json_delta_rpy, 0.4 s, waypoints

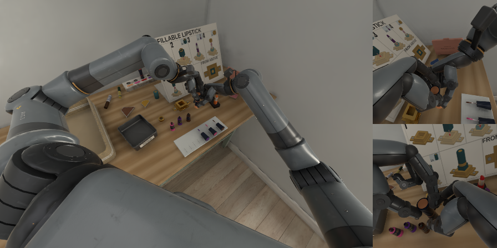R 520 129 91, -59 49 -64, 75 62 -23, 6, tips 16 30 123, 25 59 124, 6 45 63, -14 43 56. L 514 130 143, 1 -42 -91, -100 1 -2, 14, tips 17 -31 123, 25 -60 124, 6 -62 124, -13 -40 59. Base. Head 22 54. Camera 118 27 491, 55 22 -81, 37 -93 0

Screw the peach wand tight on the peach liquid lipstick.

{"right": {"position": {"x": 0.0, "y": 1.3, "z": 1.8}, "rotation": {"roll": 0.2, "pitch": 0.0, "yaw": 22.2}, "grip": 0.00, "thumb": {"thumb_x": 2.6, "thumb_y": 12.9, "thumb_z": -3.5}, "index": {"index_x": -0.9, "index_y": -11.0, "index_z": -4.0}, "middle": {"middle_x": 0.0, "middle_y": -0.5, "middle_z": 0.7}, "ring": {"ring_x": 0.1, "ring_y": 0.0, "ring_z": -0.1}}, "left": {"position": {"x": 1.1, "y": 1.2, "z": 1.8}, "rotation": {"roll": -0.8, "pitch": -0.3, "yaw": -22.0}, "thumb": {"thumb_x": 0.1, "thumb_y": 1.2, "thumb_z": -0.2}, "index": {"index_x": 0.0, "index_y": -0.9, "index_z": 0.0}, "middle": {"middle_x": 0.0, "middle_y": -1.3, "middle_z": -0.3}, "ring": {"ring_x": 0.1, "ring_y": 0.0, "ring_z": -0.2}}, "head": {"pan": 0.1, "tilt": 0.0}}
